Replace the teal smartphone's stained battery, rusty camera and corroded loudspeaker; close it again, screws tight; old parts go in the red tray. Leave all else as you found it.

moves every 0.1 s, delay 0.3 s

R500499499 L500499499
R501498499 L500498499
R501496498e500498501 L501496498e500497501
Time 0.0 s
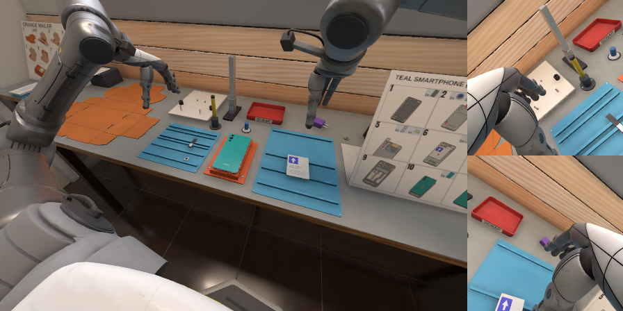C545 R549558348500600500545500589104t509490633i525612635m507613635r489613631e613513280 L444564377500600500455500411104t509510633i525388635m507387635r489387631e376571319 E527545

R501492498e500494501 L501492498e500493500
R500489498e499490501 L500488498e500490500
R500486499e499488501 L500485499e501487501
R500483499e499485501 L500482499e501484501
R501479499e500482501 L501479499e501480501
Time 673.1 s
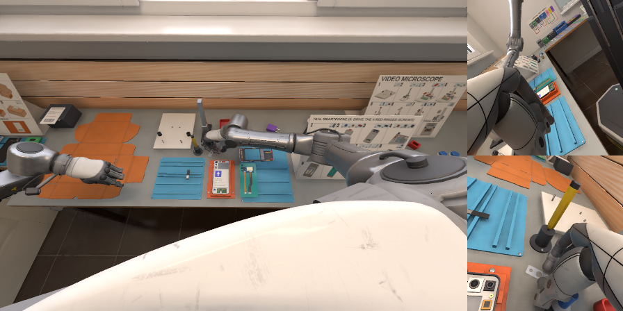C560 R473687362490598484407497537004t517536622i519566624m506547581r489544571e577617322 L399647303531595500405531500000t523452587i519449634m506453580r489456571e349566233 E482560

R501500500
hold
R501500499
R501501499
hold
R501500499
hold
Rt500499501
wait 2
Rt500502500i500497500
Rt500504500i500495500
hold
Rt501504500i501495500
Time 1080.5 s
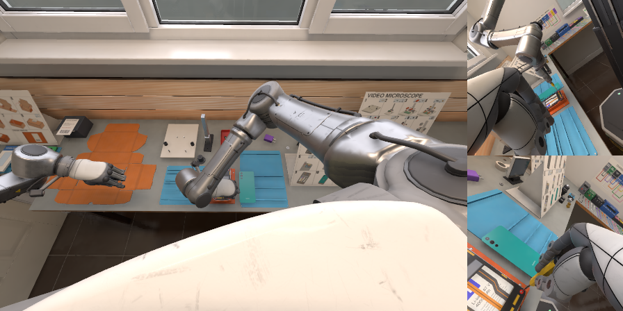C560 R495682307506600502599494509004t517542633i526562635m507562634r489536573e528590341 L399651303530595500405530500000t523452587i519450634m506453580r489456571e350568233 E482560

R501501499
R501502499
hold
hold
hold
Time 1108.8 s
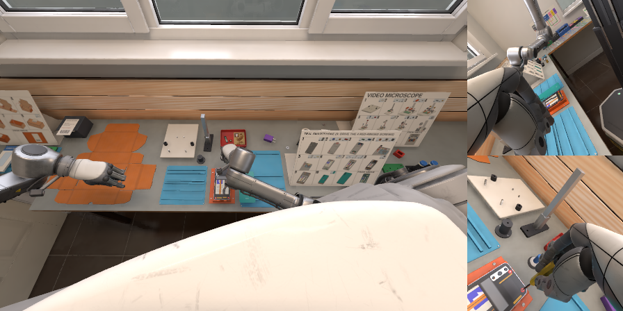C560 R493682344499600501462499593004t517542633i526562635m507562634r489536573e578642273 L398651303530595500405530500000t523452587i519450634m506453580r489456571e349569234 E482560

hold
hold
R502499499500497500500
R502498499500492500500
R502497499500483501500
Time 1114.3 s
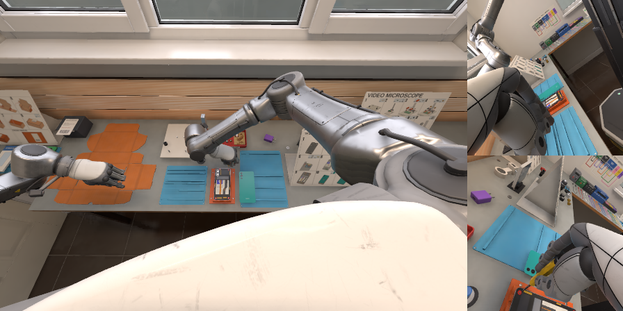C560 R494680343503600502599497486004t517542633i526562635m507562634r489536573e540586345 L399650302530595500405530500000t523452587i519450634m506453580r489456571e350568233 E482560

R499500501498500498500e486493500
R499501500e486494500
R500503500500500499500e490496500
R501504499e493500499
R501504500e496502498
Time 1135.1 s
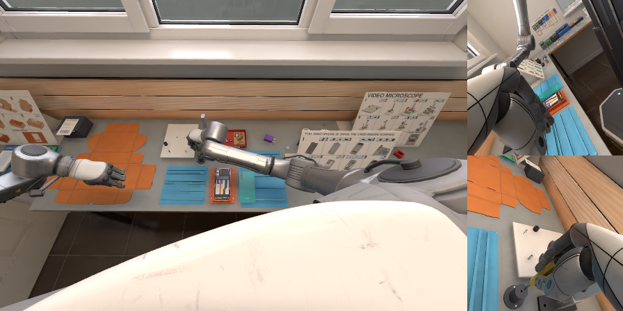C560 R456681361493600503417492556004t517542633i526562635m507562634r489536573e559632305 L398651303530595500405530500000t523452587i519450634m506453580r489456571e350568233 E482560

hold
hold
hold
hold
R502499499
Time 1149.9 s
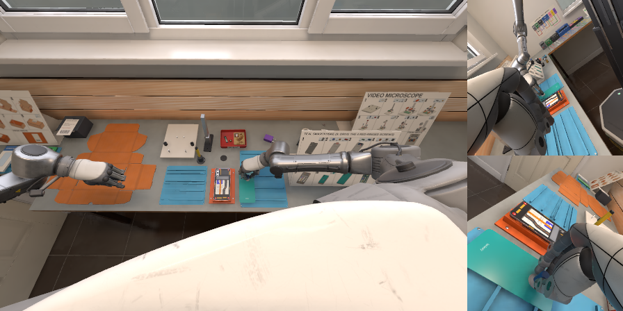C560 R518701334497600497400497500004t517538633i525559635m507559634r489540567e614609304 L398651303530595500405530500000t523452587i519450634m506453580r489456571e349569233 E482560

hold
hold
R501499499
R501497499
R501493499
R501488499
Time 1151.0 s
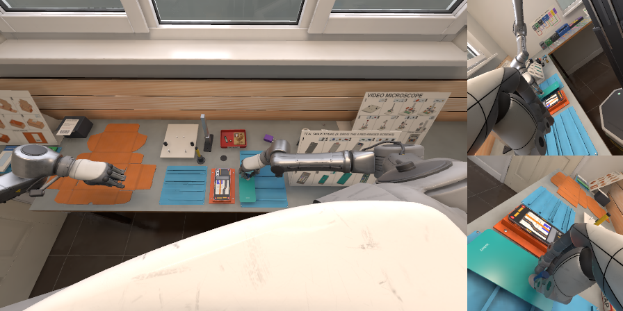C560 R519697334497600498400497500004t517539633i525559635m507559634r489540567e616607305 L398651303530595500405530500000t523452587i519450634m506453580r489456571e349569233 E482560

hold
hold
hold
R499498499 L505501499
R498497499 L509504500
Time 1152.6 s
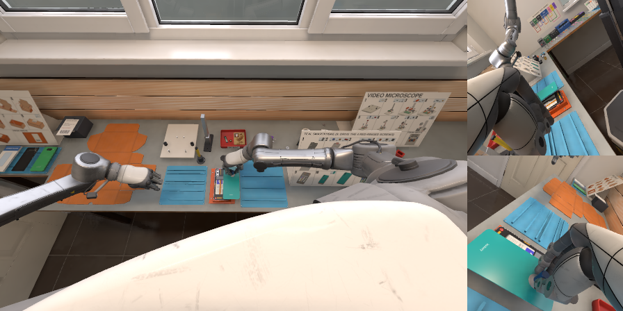C560 R496690335497600496400497500004t517539633i525559635m507559634r489540567e599616310 L429671306530595500405530500000t523452587i519450634m506453580r489456571e359588246 E482560

R494505499 L541524504
R498504499 L534520503
R500503499 L526515502
L517510501
L511506500
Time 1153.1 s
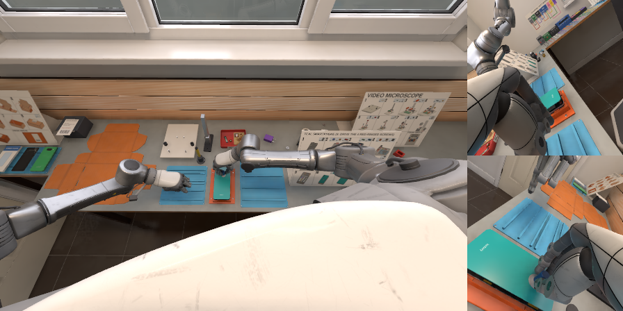C560 R487693335497600496400497500004t517539633i525559635m507559634r489540567e593619311 L452686309531595500405531500000t523452587i519450634m506453580r489456571e371603255 E482560

L506503499
R500499499 L502500499
hold
hold
hold
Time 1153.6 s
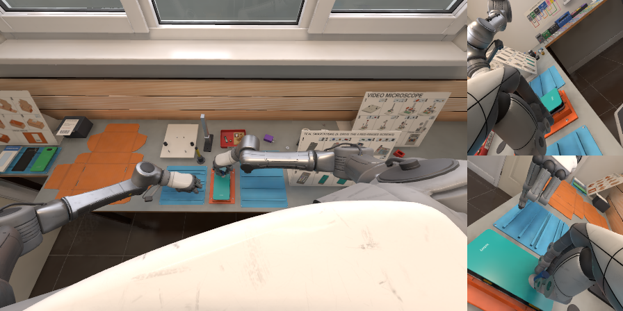C560 R487694335496600496400496501004t517539633i525559635m507559634r489540567e593620310 L459690310531595500405531500000t523452587i519450634m506453580r489456571e374606257 E482560

hold
R500499499
hold
hold
R500499499
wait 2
L506500500
R500500499 L514499501
R500502499 L526499502
R501503500 L536500503500500500500
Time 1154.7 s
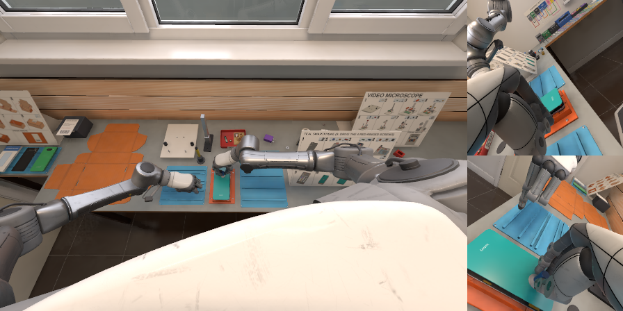C560 R487694335496600496400497500004t517539633i525559635m507559634r489540567e593620310 L459690310531595501405531500000t523452587i519450634m506453580r489456571e374606257 E482560

R501503500 L542503503
R501503500499499499500 L543506502
R500502499 L536510501
R500501499500500500500 L526513500
L516513499500499500500
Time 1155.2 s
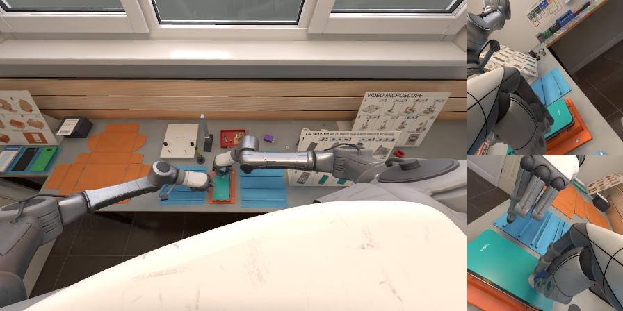C560 R487695335497600495400497500004t517539633i525559635m507559634r489540567e592620311 L477692312531595500405531500000t523452587i519450634m506453580r489456571e383610265 E482560

L509511498
L504508499
L500505500
L500502499
L500500499
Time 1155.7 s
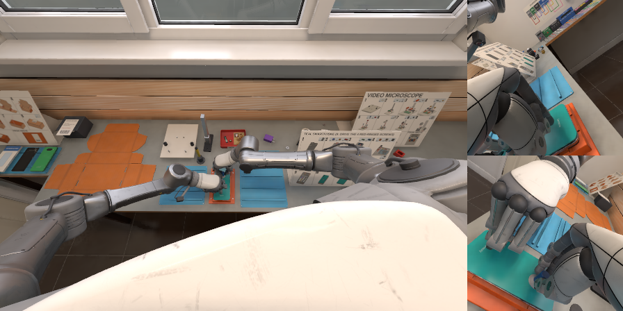C560 R487696335497600495400497500004t517539633i525559635m507559634r489540567e591620311 L485698312531595500405531499000t523452587i519450634m506453580r489456571e391616266 E482560

hold
hold
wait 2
R500501499
R500503499
R500503498
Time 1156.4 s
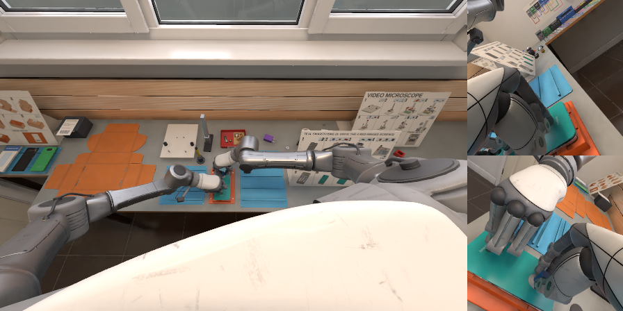C560 R487696335497600495400497500004t517539633i525559635m507559634r489540567e592620311 L485699312531595500405531499000t523452587i519450634m506453580r489456571e391616266 E482560

R500503498
R500504498
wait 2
L500501499
L500504499
L500506499
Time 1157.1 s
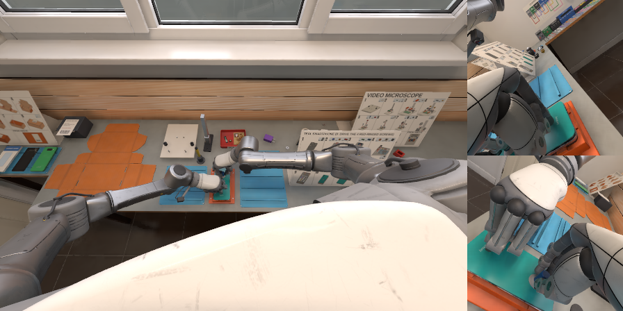C560 R487696336497600496400497500004t517538633i525558635m507559634r489540567e591620311 L485699312531595500405531499000t523452587i519450634m506453580r489456571e391616267 E482560

L500505499
L499505499i500498501
L499506499
hold
L500507499i499498501
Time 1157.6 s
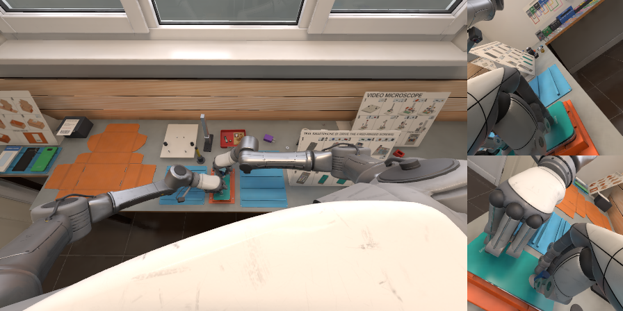C560 R487696336497600496400497500004t517538633i525558635m507559634r489540567e591620311 L485700313531595500405531499000t523452587i519450634m506453580r489456571e392617266 E482560

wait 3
Li499497501
R500504499 Li499496501
hold
hold
R499503499500500496500 Li499495502
R496504499500500488500
R493504499499500482500
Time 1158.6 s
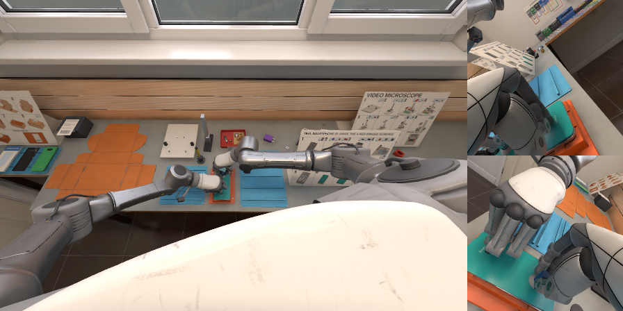C560 R487697336497600496400497500004t517538633i525558635m507559634r489540567e591620312 L485700313531595500405531499000t523452587i519450634m506453580r489456571e393617267 E482560

R492504499499500480500 L499507499
R492504499500500481500r501498502
R492504499500500481500t504518494i499496498m500495498
R492504499500500480500t504520494i499497499m500496499r501498502
R492504499500500480500i500498499m500497499r500498502
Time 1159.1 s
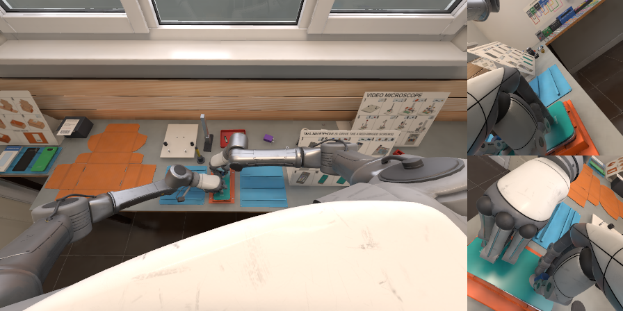C560 R485697336521598495402521500005t516535634i525555634m507557633r489540567e578620318 L485700313531595500405531499000t523452587i519449634m506453580r489456571e392617267 E482560

R493503499500500485500i500499500r500498502
R495502499500500492500m500498500r500498502
Li499497501
Li499497501
R502501499 Li500499500
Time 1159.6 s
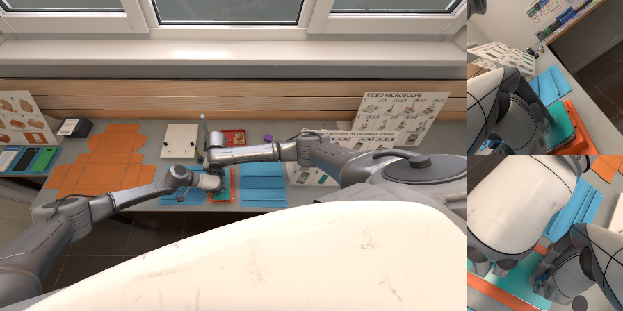C560 R483697336550587495413550500004t516536634i525556634m507557633r489536571e562619323 L486700313532595500405532499000t523452587i519448635m506453580r489456571e393617267 E482560

Li499498501
hold
R501499500 Li500499501
hold
R502497500500500502500
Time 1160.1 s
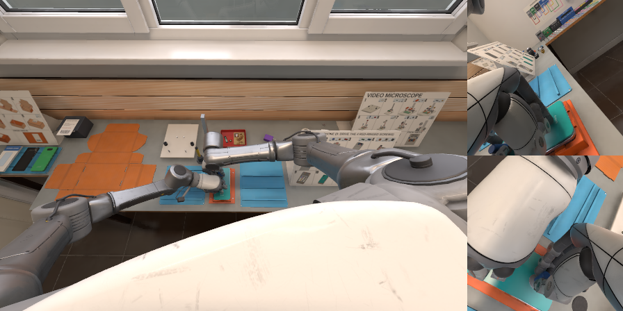C560 R483697336551586496414551500004t516537634i525557634m507558634r490535572e562619323 L485700313532595500405532499000t523452587i519448634m506453580r489456571e393617266 E482560

R503494500500500504500 Li499497501
R505491499500500507500
R508489499500500510500 Li499497501
R509488500500500513500
R510490501500500514500
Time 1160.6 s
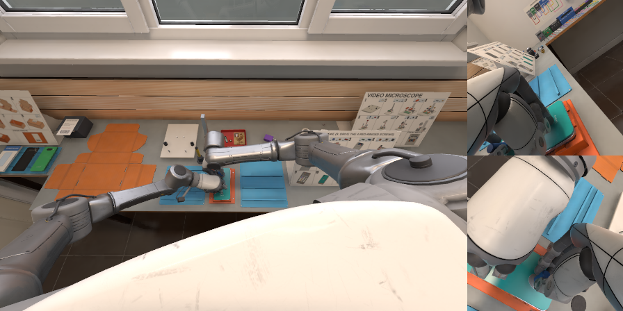C560 R483696336548587496412548500004t517539634i525558635m508560635r490535572e564619323 L486700313532595500405532499000t523452587i519449634m506453580r489456571e393617266 E482560

R509493500500500512500
R506496500500500509500
R503498500500500505500
R501499500
hold
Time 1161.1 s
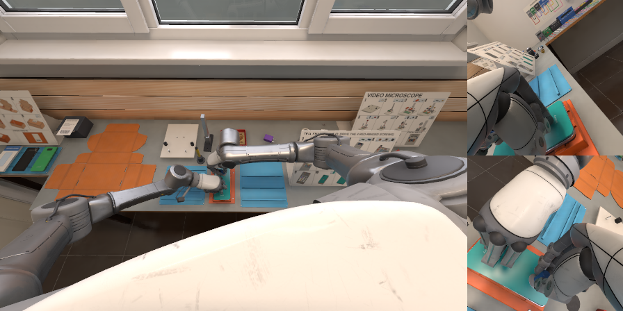C560 R486691336529596496404529500004t517539634i525558635m508560635r490535572e579619319 L485700313532595500405532499000t523452587i519448634m506453580r489456571e392617266 E482560

hold
hold
hold
hold
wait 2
R500498500 L499504499
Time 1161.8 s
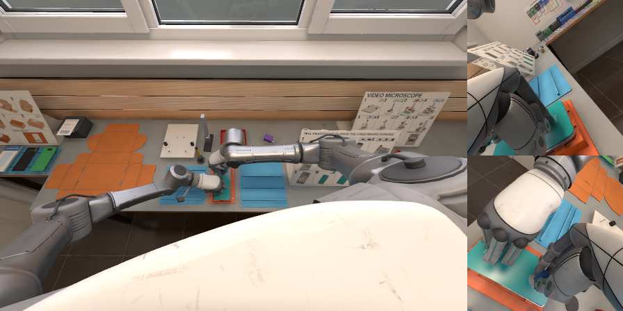C560 R487690336525597496403525500004t517539634i525558635m508560635r490535572e582618319 L485700313532595500405532499000t523452587i519448634m506453580r489456571e393617266 E482560

R501495501500500501500 L498502499
R501492506500503502500 L494497499
R501492513501507503500 L489491499
R500494523502513505500 L480485498i500501500
R500498531503518508500 L470482496i500502499
R500502538504523510500 L460482495
R500506542504525510500 L454483494i500501500
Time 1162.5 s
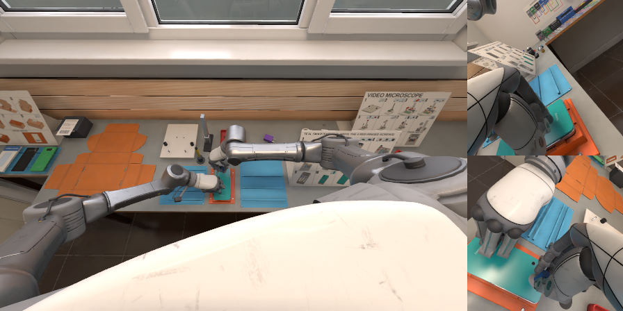C560 R487687341520598495403520510004t517539634i525558635m508560635r490535572e584618317 L480697312531595500405531499000t523452587i518446635m506453580r489456571e387614265 E482560

R501511539504523509500 L450484494
R501515533504519508500 L448485494i500501500
R501519523504514506500 L446485493
R500523514503509504500 L446485492500501500500
R500523506 L446485492
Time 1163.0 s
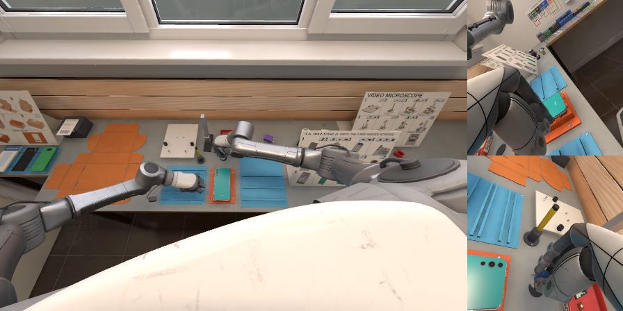C560 R486692362502600495412504548004t517539634i526559635m508560635r490535572e582625309 L457688309531595501405531499000t523452587i518448635m506453580r489456571e372604256 E482560

R501521501 L447485493
R500516499 L447485493
R501511499 L447485493
R501506499 L447485493
R500503499 L448485493
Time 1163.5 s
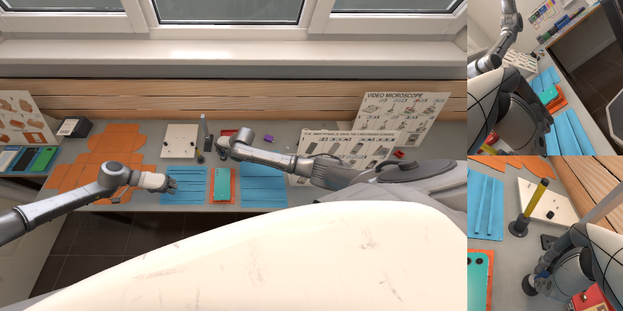C560 R486702366498600497416500555004t517539634i526559635m508560635r490535572e578629305 L429680306531595501405531500000t523452587i519449634m506453580r489456571e361593244 E482560

L454486493
L462488495
L473492497
R501500499500501501500 L484495498
L493497498500500501500
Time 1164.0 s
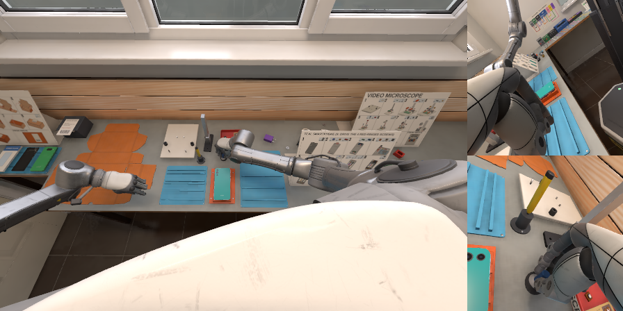C560 R486704366498600498416500555004t517539634i525558635m508560635r490535572e577630305 L405674303531595501405531500000t523452587i519449634m506453580r489456571e356586238 E482560

hold
R501500500
hold
hold
hold
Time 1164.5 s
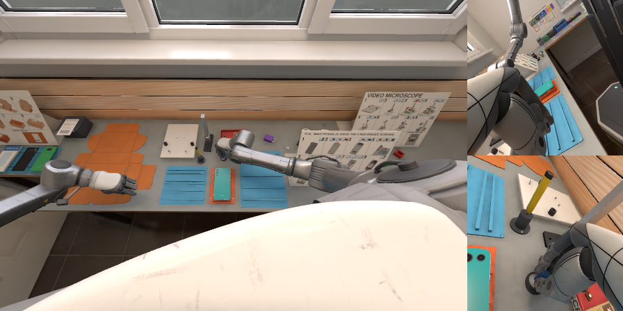C560 R486704366497600498417499555004t517539634i525558635m508560635r490535572e577630304 L398672302530595501405530500000t523452587i519449634m506453580r489456571e354583237 E482560

Rt502508498i499497499m500497499
Rt500499500i500499500m500499500
Ri500501500m500501500
hold
Rt500501500i500502500m500502500
Rt500500499i500502500m500502500
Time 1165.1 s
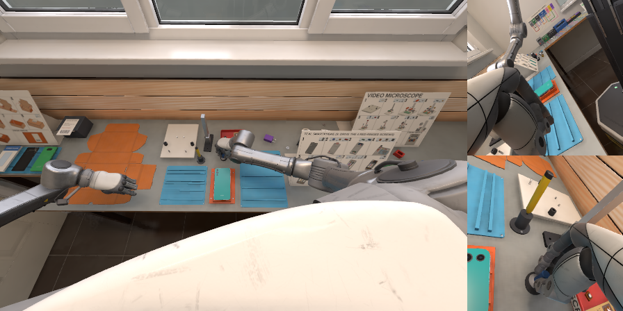C560 R486704366497600498417499555007t516537634i526559635m508560635r490535572e577630304 L398672302530595501405530500000t523452587i519449634m506453580r489456571e354583237 E482560

Rt499496499i500506500m500506500
Rt499491500i500512500m500511500r500504500
Rt498488500i500513500m499514500r500505501
Rt498490501i500511501r500505501
Rt499495500i500506500r500504499
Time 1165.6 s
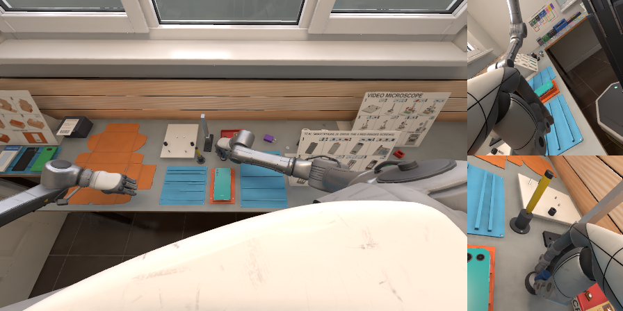C560 R486704366497600498417499555014t516534633i526564635m508565635r490536572e577630304 L398672302530595501405530500000t523452587i519449634m506453580r489456571e354583237 E482560

Rt500499500i500503500
Rm500500501
Rr500501500
hold
hold
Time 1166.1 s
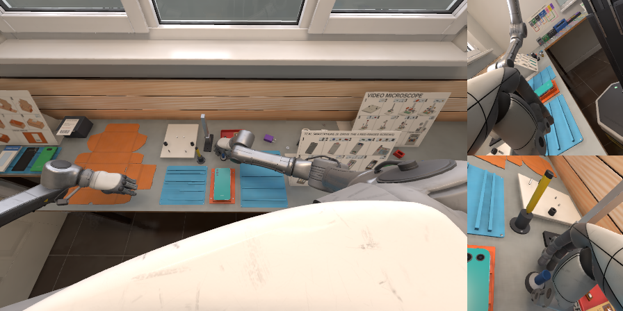C560 R486704366497600498417499555037t514524634i526577635m507577636r490543571e577630304 L398672302530595501405530500000t523452587i519449634m506453580r489456571e354583236 E482560

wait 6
R502499499
hold
hold
hold
R501495499t499497500i500504500m500504499
R501491499t499493500i500508500m500508500
R501485499t498490500i500510500m500511500
R502478499t498489500i500511500m500511500
R505471496t498489500i500511500m500511500
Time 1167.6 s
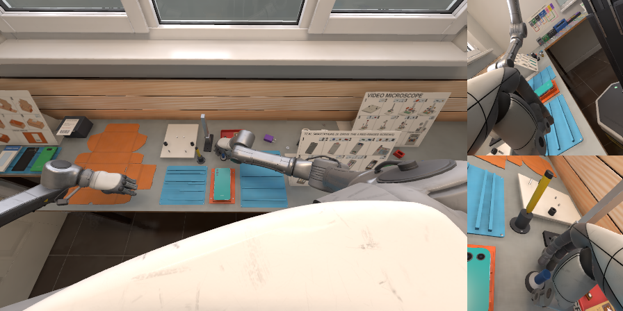C560 R486703366497600498417499555041t514522634i526579635m507579635r490543571e578630304 L398672302530595501405530500000t523452587i519449634m506453580r489456571e354583236 E482560

R508467492500502499500t499492500i500508500m500508500
R513465487500503499500t499495500
R518464482500504499500
R521463479500506499500
R523464476500506499500
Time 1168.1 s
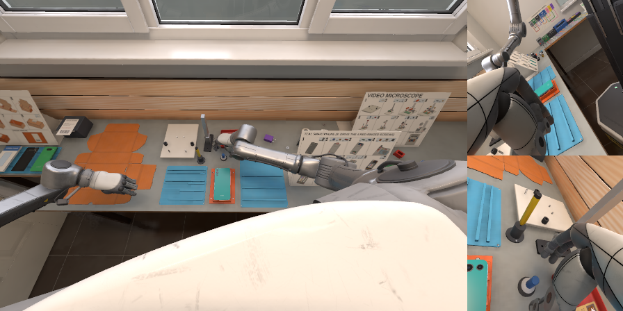C560 R488690363498600498418499557072t511507634i526595635m507596635r490543571e585628303 L398672302530595501405530500000t523452587i519449634m506453580r489456571e354583236 E482560

R524464475500506499500
R523465475500506499500
R521468479500506499500
R518473482500505499500
R513481487500503499500
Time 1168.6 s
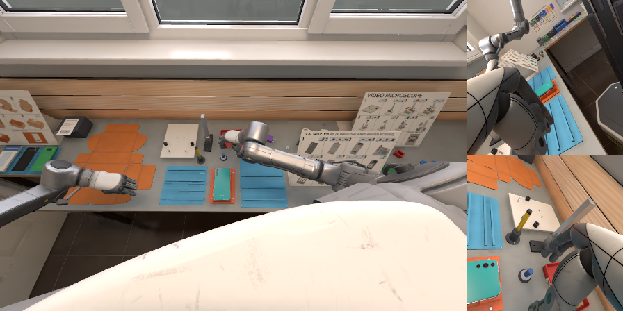C560 R499671353499600500424499565075t511505634i526596635m507596635r490543571e598627295 L398672302530595501405530500000t523452587i519449634m506453580r489456571e354583237 E482560

R509488492500502499500
R505494495
hold
hold
hold
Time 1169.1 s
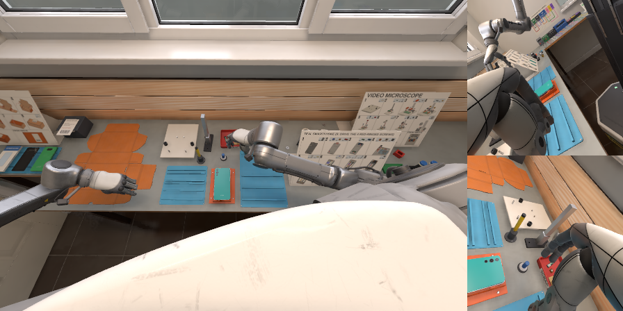C560 R506660346500600501428499570075t511505634i526596635m507596635r490543571e603625292 L398672302530595501405530500000t523452587i519449634m506453580r489456571e354583237 E482560

hold
hold
hold
hold
hold
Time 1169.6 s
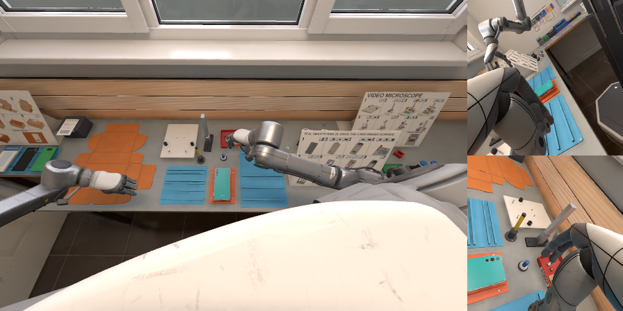C560 R506660345500600500429500570075t511505634i526596635m507596635r490543571e603625292 L398672302530595501405530500000t523452587i519449634m506453580r489456571e354583237 E482560

hold
hold
hold
hold
hold
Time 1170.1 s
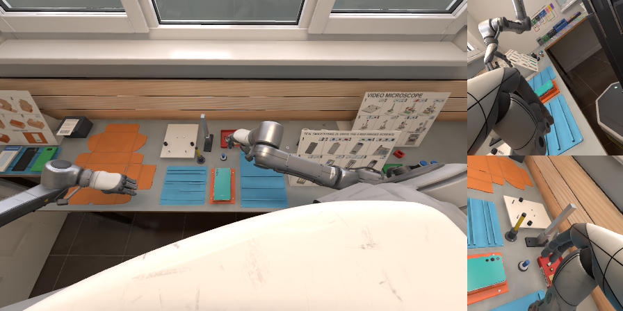C560 R506660345500600500429500570075t511505634i526596635m507596635r490543571e603625292 L398672302530595501405530500000t523452587i519449634m506453580r489456571e354583237 E482560

done
